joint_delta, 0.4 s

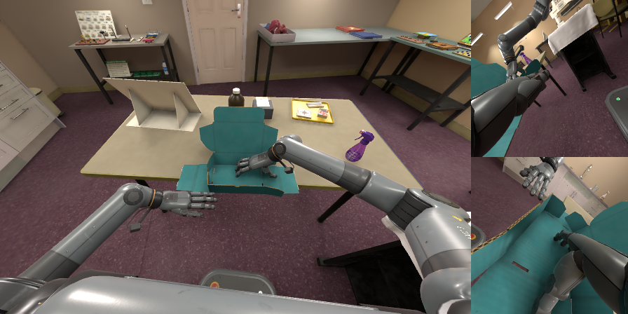R joints 48 45 -59 95 89 -56 -44, 537 -44 719, 0 1 -100, 0 100 1, 96, tips 17 -37 106, 32 130 107, 6 131 107, -21 131 104. L joints -25 50 -4 131 87 -61 -57, 345 196 715, 4 -26 -96, -29 92 -26, 28, tips 58 -103 74, 33 -143 96, 6 -153 101, -22 -143 99. Torso joints 556. Base. Head 6 49. Camera 124 7 1309, 66 6 -75, 10 -100 0

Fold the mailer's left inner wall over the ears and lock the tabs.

R502487486479496491495500t500503503i500500500m500490506r500499501 L456465639365689413275501t500500500i500500500m500500500r500497498 B500500500 E499500
